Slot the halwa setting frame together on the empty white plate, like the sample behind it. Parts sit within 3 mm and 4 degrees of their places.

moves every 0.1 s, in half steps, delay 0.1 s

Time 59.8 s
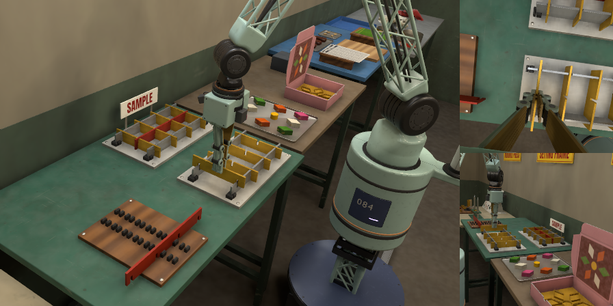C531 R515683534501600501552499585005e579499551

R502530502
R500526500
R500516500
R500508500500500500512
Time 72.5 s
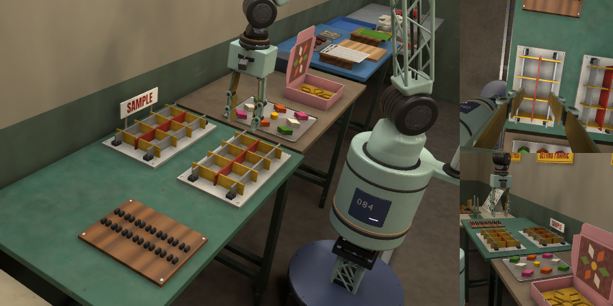C531 R531654560500600500415500552070e610483568

hold
hold
hold
hold
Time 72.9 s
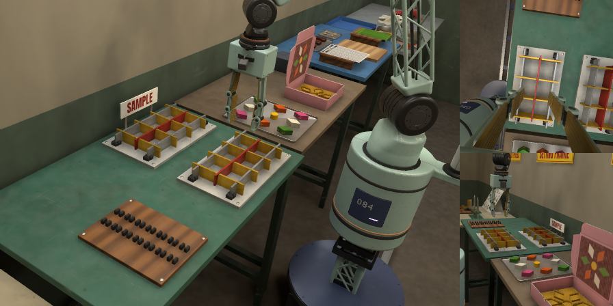C531 R531654560500600500415500552070e610483568

done
